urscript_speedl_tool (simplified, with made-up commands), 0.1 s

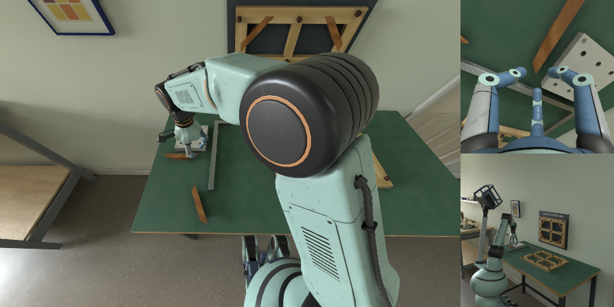R -144 499 355, 0 100 0, 2 0 100, 40, tips 0 -29 146, 24 14 146, -24 14 146. Base. Camera 560, 0 83 55, 100 0 0

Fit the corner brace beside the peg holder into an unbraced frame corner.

speedl(in_tool([0.000, 0.000, 0.000, 0.00, 0.00, 0.00]), a=5)
rq_move(183)
set_thumb([0.000, 0.000, 0.000])
set_index([0.000, 0.000, 0.000])
set_middle([0.000, 0.000, 0.000])
set_base([-0.003, 0.146, 0.00])
